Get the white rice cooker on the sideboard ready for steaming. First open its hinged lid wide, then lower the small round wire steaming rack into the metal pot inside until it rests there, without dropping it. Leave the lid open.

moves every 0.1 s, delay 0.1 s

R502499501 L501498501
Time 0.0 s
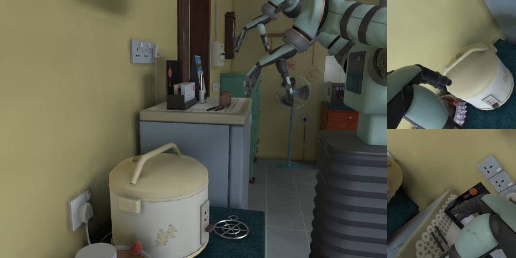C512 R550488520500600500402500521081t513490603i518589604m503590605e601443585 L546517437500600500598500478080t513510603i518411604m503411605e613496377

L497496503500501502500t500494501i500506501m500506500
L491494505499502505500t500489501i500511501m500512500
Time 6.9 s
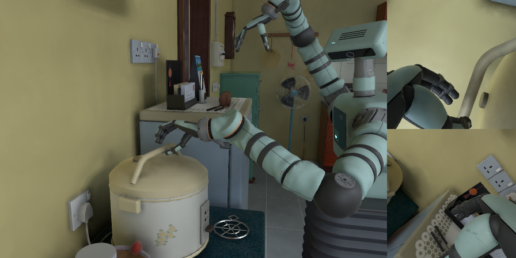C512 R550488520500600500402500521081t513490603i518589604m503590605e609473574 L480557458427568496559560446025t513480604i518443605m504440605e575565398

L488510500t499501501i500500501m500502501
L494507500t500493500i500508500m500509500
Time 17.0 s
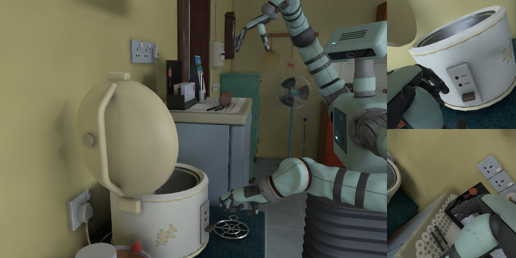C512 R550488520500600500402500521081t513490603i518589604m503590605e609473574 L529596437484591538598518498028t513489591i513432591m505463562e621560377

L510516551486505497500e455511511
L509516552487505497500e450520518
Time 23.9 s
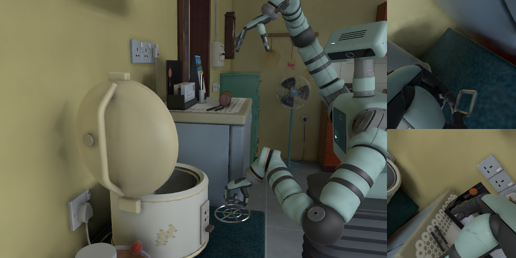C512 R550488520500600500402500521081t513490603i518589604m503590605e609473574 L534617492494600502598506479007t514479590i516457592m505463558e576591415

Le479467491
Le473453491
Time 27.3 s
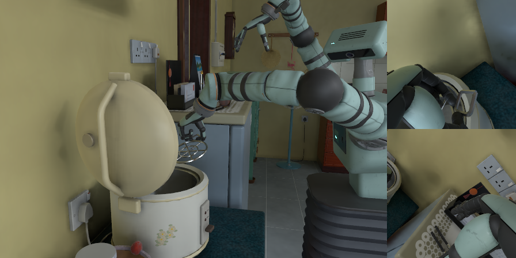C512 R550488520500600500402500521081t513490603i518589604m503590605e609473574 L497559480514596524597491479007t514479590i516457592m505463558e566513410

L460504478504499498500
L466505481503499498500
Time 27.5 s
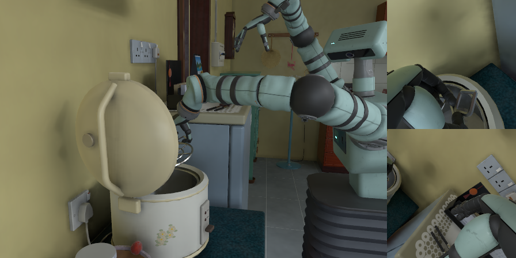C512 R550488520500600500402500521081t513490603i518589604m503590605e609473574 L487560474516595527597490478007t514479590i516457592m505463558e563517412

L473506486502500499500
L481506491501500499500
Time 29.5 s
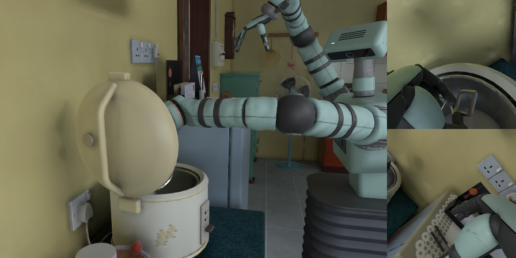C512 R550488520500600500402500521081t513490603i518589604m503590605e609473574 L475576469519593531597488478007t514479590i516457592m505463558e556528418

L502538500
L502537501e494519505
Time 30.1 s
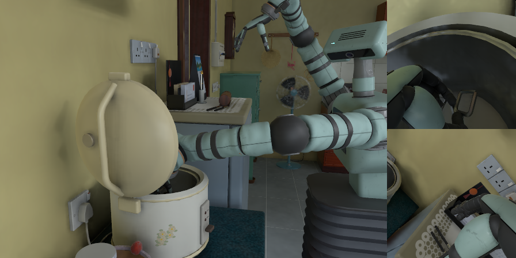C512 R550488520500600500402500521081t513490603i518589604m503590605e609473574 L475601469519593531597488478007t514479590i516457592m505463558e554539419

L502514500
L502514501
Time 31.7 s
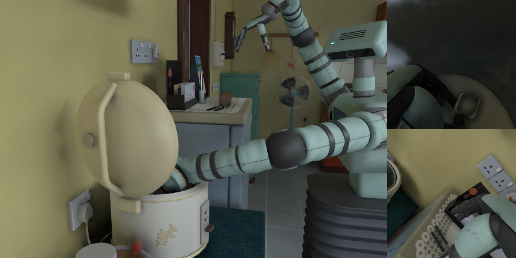C512 R550488520500600500402500521081t513490603i518589604m503590605e609473574 L475615469518594531597489478010t513482592i516456592m506463557e553548421

Lt500505499i499492500m500500501
Lt500507499i498484499m500500502
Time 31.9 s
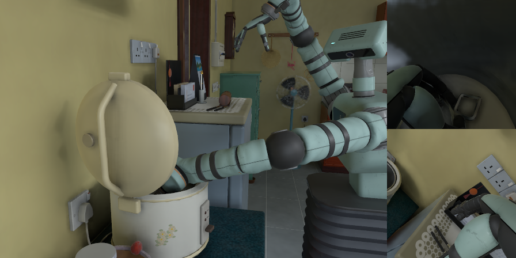C512 R550488520500600500402500521081t513490603i518589604m503590605e609473574 L475616469518593531597489478012t513483591i516454592m506463557e554548421

Lt500506499i498484499m500499504
Lt501501499i499492499m500500505
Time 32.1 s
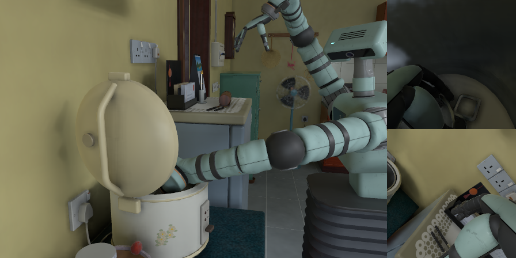C512 R550488520500600500402500521081t513490603i518589604m503590605e609473574 L475616469518593531597488478022t513488591i515444591m506463558e554548421

Lt502497499i500499500
Lt501495500i500502501
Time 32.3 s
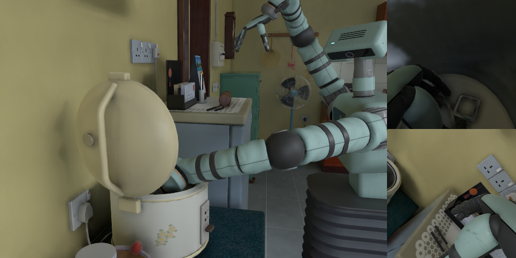C512 R550488520500600500402500521081t513490603i518589604m503590605e609473574 L475616469518593531597488478025t513489590i514439591m506463561e553548421

Lt501495500
Lt500495500i500501500
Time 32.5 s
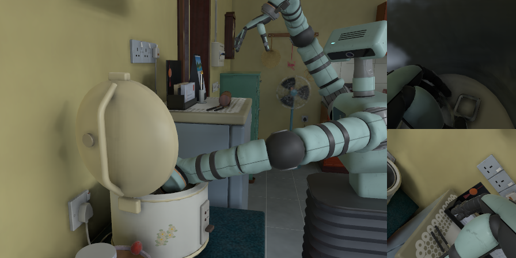C512 R550488520500600500402500521081t513490603i518589604m503590605e609473574 L475616469518593531597488478021t514486590i514440592m506464562e553548421

Lt500495500i500501500
hold
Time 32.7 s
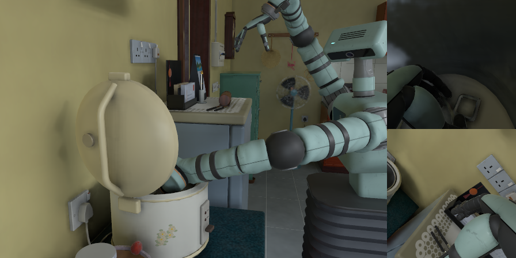C512 R550488520500600500402500521081t513490603i518589604m503590605e609473574 L475616469518593531597488478018t514483590i514441592m506464562e554548421

hold
hold
L502496501
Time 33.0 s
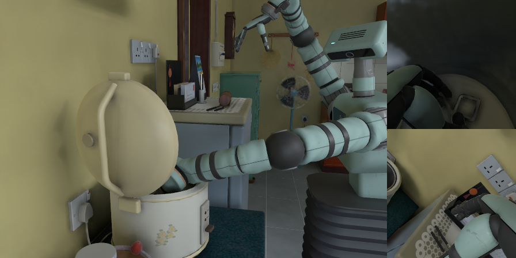C512 R550488520500600500402500521081t513490603i518589604m503590605e609473574 L475616469518593531597488478015t514480590i514441592m506464562e554548421

L502486501
L501474501
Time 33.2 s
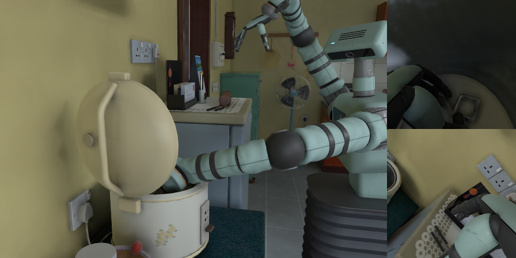C512 R550488520500600500402500521081t513490603i518589604m503590605e609473574 L475615469518593531597488478015t514480590i514441592m506464562e554548421

L501462501
L502453501e501475497
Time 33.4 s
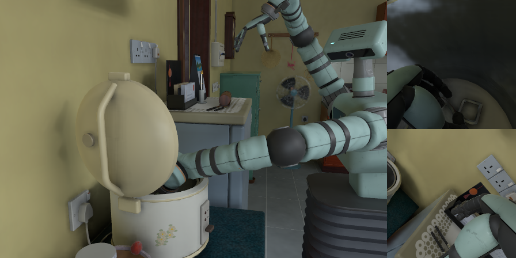C512 R550488520500600500402500521081t513490603i518589604m503590605e609473574 L475610469518593531597488478015t514480590i514441592m506464562e554545420

L502447500e501472498
L502445500
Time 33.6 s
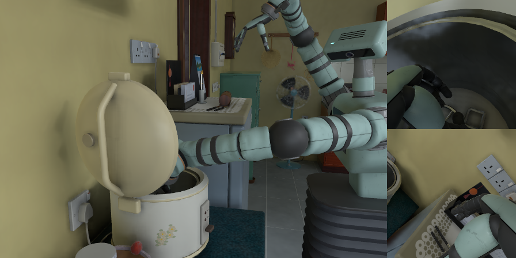C512 R550488520500600500402500521081t513490603i518589604m503590605e609473574 L475601469518593531597488478015t514480590i514441592m505464562e555539419

L503446501
L506447501t499504500i499496500
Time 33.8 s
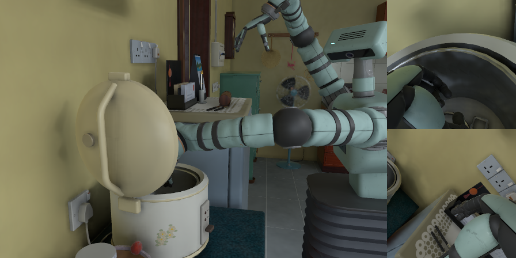C512 R550488520500600500402500521081t513490603i518589604m503590605e609473574 L475589469518593531597488478015t514480590i514441592m505464562e556533418

L514449501499500500500t498509501i499491500
L523451500t499514505i499486505
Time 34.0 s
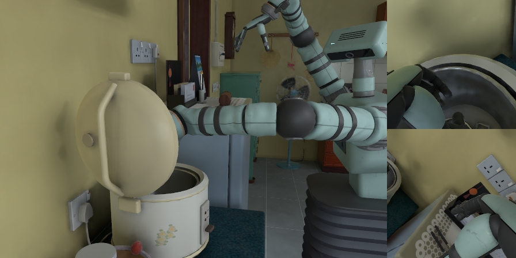C512 R550488520500600500402500521081t513490603i518589604m503590605e609473574 L476578469518593531597488478016t514481590i514440592m505464562e557528417

L533457500497500502500t499514508i499488507
L540464501494501503500t500509506i500491506e525473481
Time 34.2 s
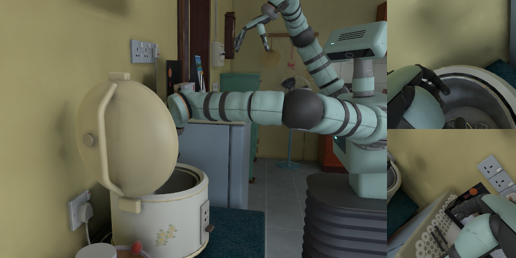C512 R550488520501600500402501521081t513490603i518589604m503590605e609473574 L481567469518594530597488479027t513488592i513432593m506464562e560523414

L546471501493501503500i500496503e526477481
L548477501494501503500t500502501
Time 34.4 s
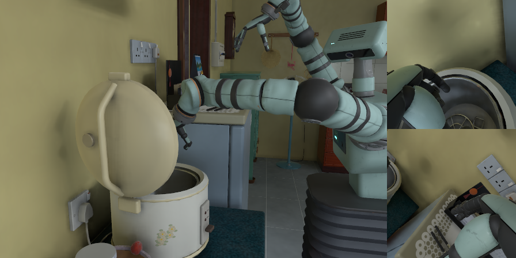C512 R550488520501600500402500521081t513490603i518589604m503590605e609473574 L489559468515595526597491479039t513496598i513425598m505464562e566517409

L544484501495501502500
L539488501495501502500
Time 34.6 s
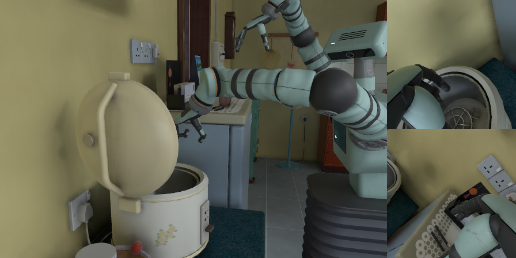C512 R550488520500600500402500521081t513490603i518589604m503590605e609473574 L499554468512597522597493479041t513497598i513423599m505464562e572513404

L532492501496500501500
L524495501497500500500
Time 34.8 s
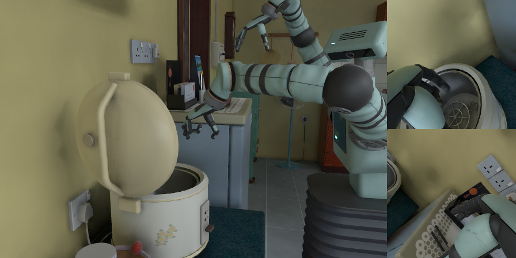C512 R550488520500600500402500521081t513490603i518589604m503590605e609473574 L507552468510598518598494479042t513498599i513423600m505464562e577512400

L514497501
hold
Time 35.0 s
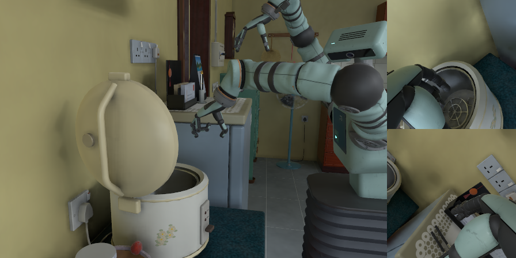C512 R550488520500600500402500521081t513490603i518589604m503590605e609473574 L513551467509598516598494479042t513498599i513423600m505464562e579511399

hold
hold
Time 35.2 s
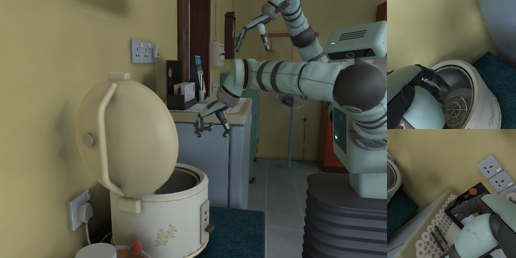C512 R550488520500600500402500521081t513490603i518589604m503590605e609473574 L514551467510598516598494479042t513498599i513423600m505464562e580511398

hold
hold
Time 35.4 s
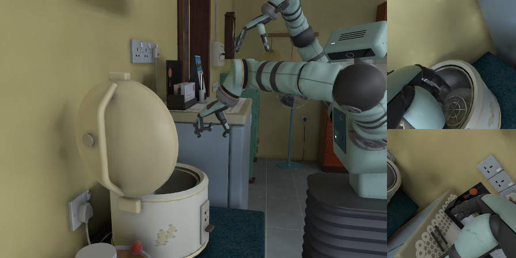C512 R550488520501600500402500521081t513490603i518589604m503590605e609473574 L514551468510598516598494479042t513498599i513423600m505464562e580511398

hold
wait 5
L502498501500500501500
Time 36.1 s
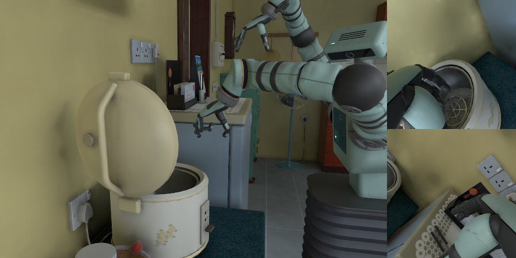C512 R550488520500600500402500521081t513490603i518589604m503590605e609473574 L514551468510598516598493479042t513498599i513423600m505464562e580511398

hold
L501498501
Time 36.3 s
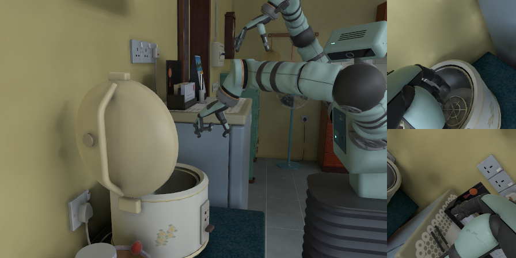C512 R550488520500600500402500521081t513490603i518589604m503590605e609473574 L514551468509598516598494479042t513498599i513423600m505464562e580511398

hold
hold
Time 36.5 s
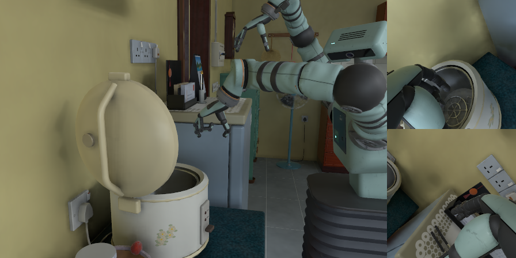C512 R550488520500600500402500521081t513490603i518589604m503590605e609473574 L514551468509598516598494479042t513498599i513423600m505464562e580511398

done
